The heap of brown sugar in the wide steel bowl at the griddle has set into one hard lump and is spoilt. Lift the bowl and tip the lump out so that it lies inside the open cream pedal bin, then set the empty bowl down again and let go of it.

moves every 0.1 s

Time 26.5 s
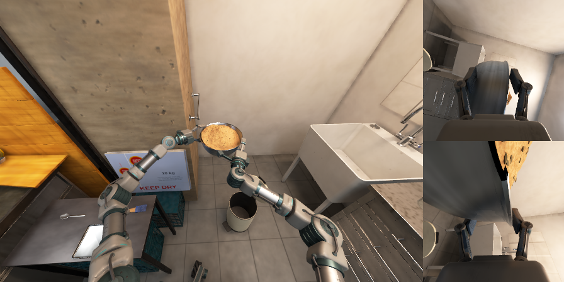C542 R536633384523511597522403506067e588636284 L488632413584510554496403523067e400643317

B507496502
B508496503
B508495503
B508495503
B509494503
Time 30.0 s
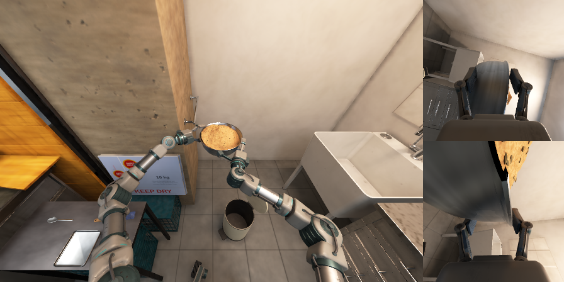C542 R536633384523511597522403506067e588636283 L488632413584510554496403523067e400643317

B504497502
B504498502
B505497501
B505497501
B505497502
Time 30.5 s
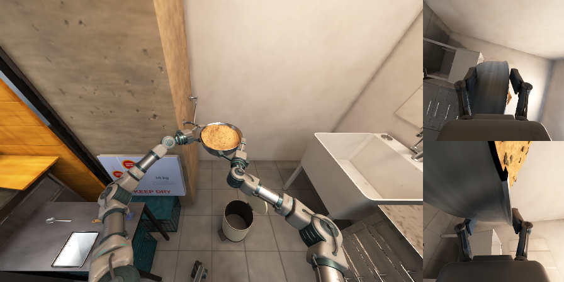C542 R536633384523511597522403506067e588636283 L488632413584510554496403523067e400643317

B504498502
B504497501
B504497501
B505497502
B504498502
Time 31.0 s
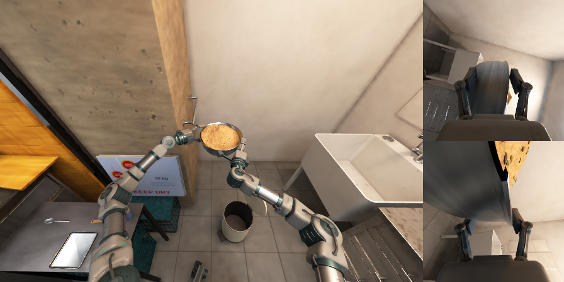C542 R536633384523511597522403506067e588636284 L488632413584510554496403523067e400643317

B504498501
B504498501
B503498501
B502498501
B502498501
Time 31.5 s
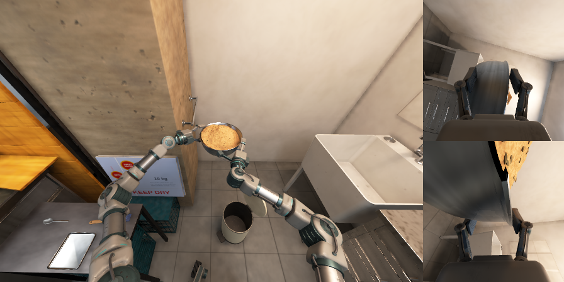C542 R536633384523512597522403506067e588636283 L488632413584510554496403523067e399643316

B502499501
B502499501
hold
hold
hold
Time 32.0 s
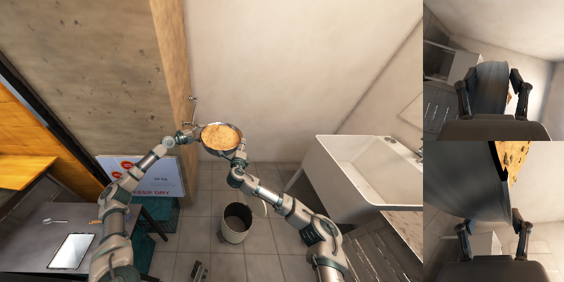C542 R536633384523512597522403506067e587636283 L488632413584510554497403523067e399643317

hold
hold
R486499494502495506500 L520500482495503495500
R488509487500495507500 L522511474493502497500
R490520481498495509500 L523521468491502498500
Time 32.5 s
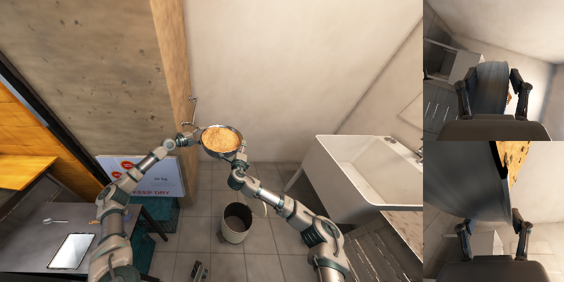C542 R536637382522515596523403510067e590638282 L489637410583513555497404526067e397642315

R490524479497495510500 L524524465490502498500
R491527478496495510500 L524528464488502499500
R491527478495495511500e507517491 L525528464488502499500
R492526478495495511500e508516490 L525528464488502499500
R492527478496495511500e507518489 L525528462488501499500
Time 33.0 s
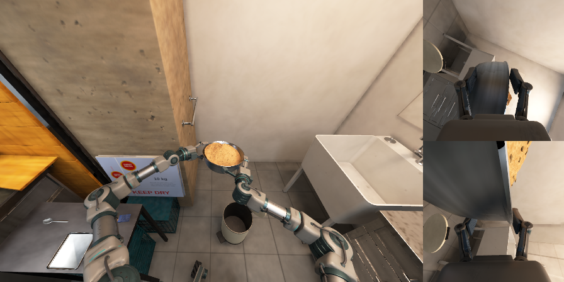C542 R540656370518532593531408526067e598646276 L492656398580528553504409541067e391639311

R492527478496496511500 L525528463488501499500
R492527479496496511500 L525528463488501498500
R493527479495496511500 L524529462488500498500
R492527479495497511500 L524528462488500498500e508515502
R492526479496497511500 L524526463488500498500e510515503
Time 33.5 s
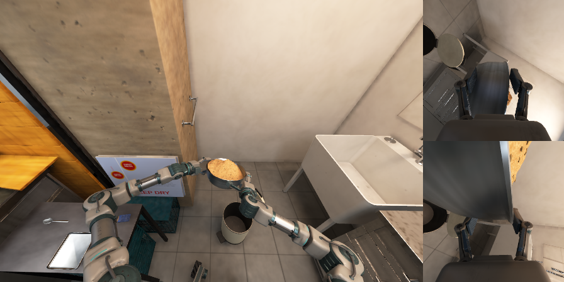C542 R543676358512549586537417542067e604654267 L494677384575544550510418557067e389643309

R492527479496497512500 L524527464488500498500
R492527479496498512500 L525527464488500498500
R492527479495498512500e505513487 L524527464488500498500
R492525480495498511500 L524526464488499497500
R492526480495498511500 L524527464488499497500
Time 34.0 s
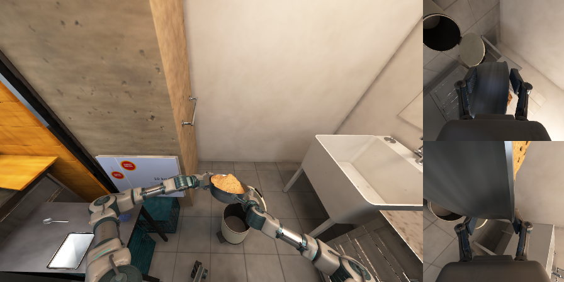C542 R547695346505564576543430557067e611659258 L497697370569559543515431570067e391650308

R492527481495498512500 L524526465488499497500
R491527480495499512500 L524526465488499498500e516518503
R491526480495499512500 L524525465488498498500e516518502
R491526480495499512500 L524526465488497498500e517521501
R491527480495499512500 L524526465488497497500
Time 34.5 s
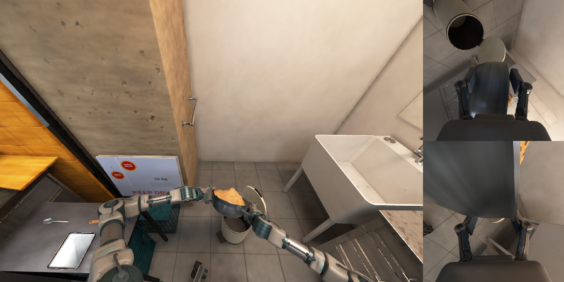C542 R551715334497577564547445569067e615663249 L500716357562571533519446582066e395658308

R491527480495500512500 L524526466488497497500
R491527481495500512500 L524525467489497497500
R491526481495500511500e500507491 L524524467489497498500
R491526481495500511500 L524524467489496498500
R491526482494500511500 L524524468489496498500e521521498
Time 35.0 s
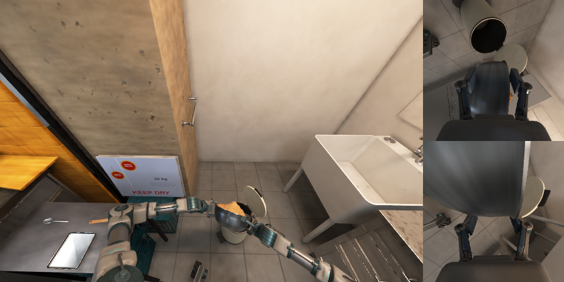C542 R555734322488586550549461578067e618666241 L503735343554581522520462590066e401667307

R490527481494501511500 L524525468489496498500e522520498
R490526482495501511500 L524524469489496498500e522520497
R490526481495501511500 L524524469489496498500e522521495
R490523483495501510500 L524522470490495497500e522521495
R488518487496502509500 L523516474492495497500
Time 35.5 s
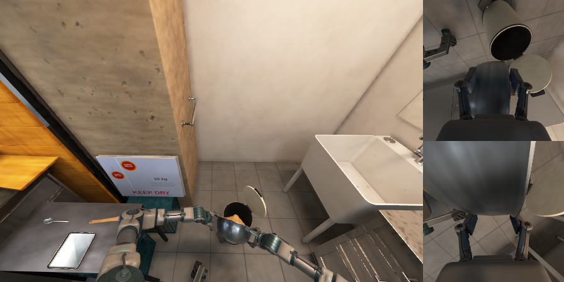C542 R559753310479591535550479584067e618668237 L506754330547588509520480596066e409676305

R487510493498502508500 L522508481494496496500
R485501499 L520498488496496495500
L518493492
hold
hold
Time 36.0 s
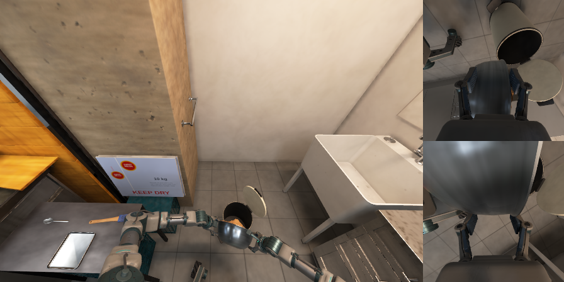C542 R560758307477593530550485585067e618669237 L507759326545589505519484597066e412678304

R484492510502503506500 L520491500497497495500
R487496517499505507500 L525496510494498496500
R489498523497505508500 L527497515493498496500
R488496521497505508500 L526494512493497496500
R485491517498504507500 L523490506493496497500
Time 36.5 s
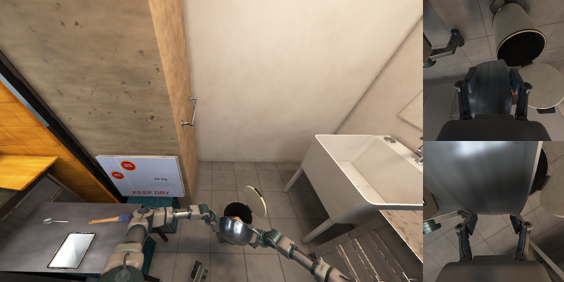C542 R562761311474594523552494585067e615668242 L510762332542591496522493597066e419678308

R484489513498504507500 L522487503494496497500
R483488513498504507500 L521487501494495496500
R483489512498504507500 L521488501493495496500
R483489512498504507500 L521488501493495497500
R484490512498504507500 L521488501494495497500
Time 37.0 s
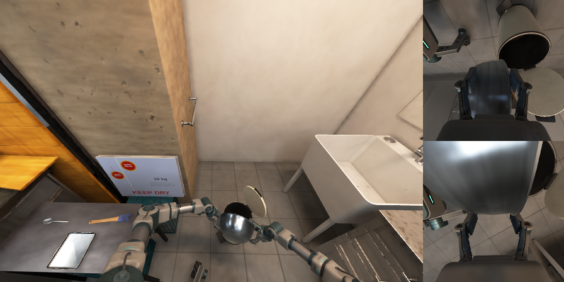C542 R563760315471595514552504585067e613667247 L511762335539591487523504597066e425677311

R484489512498504506500 L521487501494494497500
R483489513498504506500 L521488501494494497500
R484489513498504506500 L521488501494494497500
R483490512499505506500 L521488502494495497500
R483491511500505505500 L521489501496495497500
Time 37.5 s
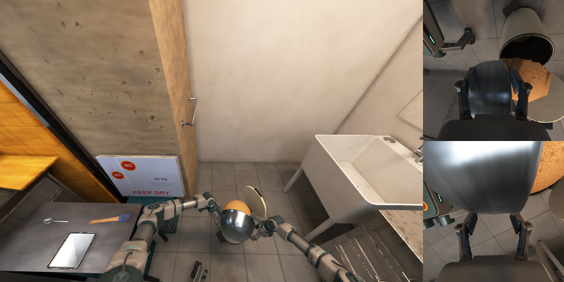C542 R565759319466594504552515584067e610667252 L513760339536591478522515596066e431676313

L519493496
R482496506
hold
hold
hold
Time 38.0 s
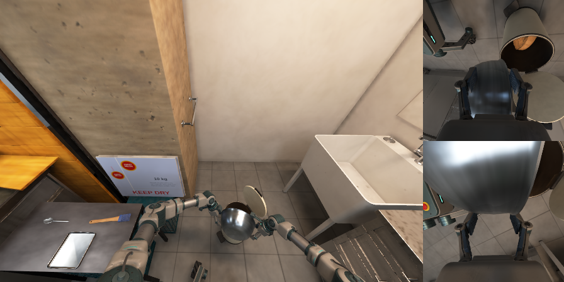C542 R565759319466594503552516584067e610667252 L513760340535591477522516596066e432676314

hold
hold
hold
hold
hold
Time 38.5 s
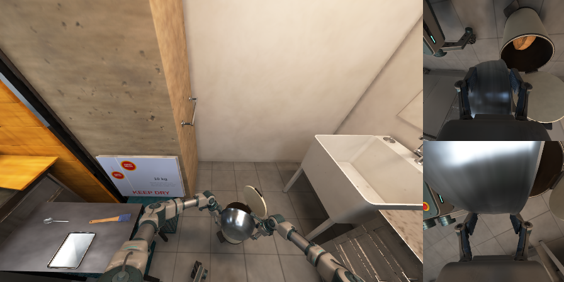C542 R565759319466594503552516584067e610667252 L513760340535591477522516596066e432676314

hold
hold
hold
hold
hold
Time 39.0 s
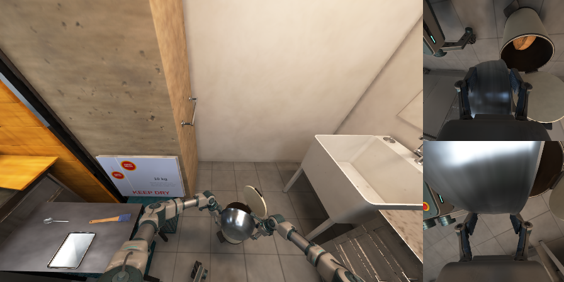C542 R565759319466594503552516584067e610667252 L513760340535591477522516596066e432676314

R481488501505504502500 L516486490502494495500
R480480498510503500500 L514478486506494493500
R477472495514503499500 L512470483510494491500
R476466495516502498500 L511465483512494490500
R474461500518502498500 L509460489513495488500
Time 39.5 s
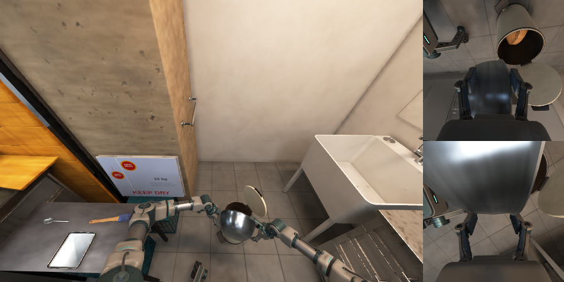C542 R563749316472594518552499586067e618662246 L511751336540591493521498598066e419673313

R471457506518503498500 L507456496514496487500
R469455515518503498500 L505454506513498487500e476488497
R467454523517503499500 L504453514511498488500
R466454528516503499500 L503454520510499488500
R466454530516503499500 L503455522510500487500
